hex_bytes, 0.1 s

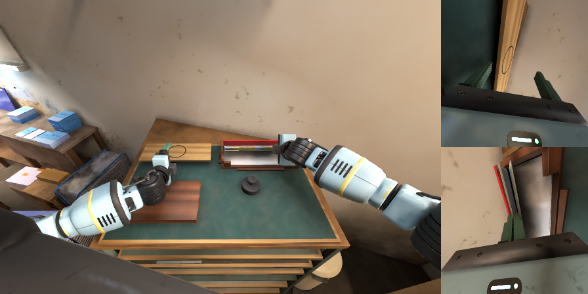R 238 471 535, -1 60 80, 1 80 -60, 1. L -207 488 498, -1 28 96, 1 -96 28, 90. Base. Head 15 41. Camera 1422, 0 66 75, 100 0 0

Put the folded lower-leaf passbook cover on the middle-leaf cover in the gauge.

7FE82E8038548017FDFEF8008008008008008002DA800800800800800
